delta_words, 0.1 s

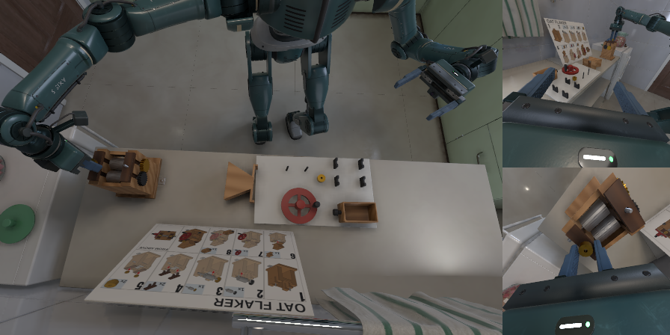R -425 561 181, 1 100 0, 83 -1 -56, 29. L 422 548 349, -87 7 -48, -47 10 87, 110. Base. Camera 739, -2 96 29, 100 2 0

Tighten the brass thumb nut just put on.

R away 1 tipaway 0 L right 0 B500500500
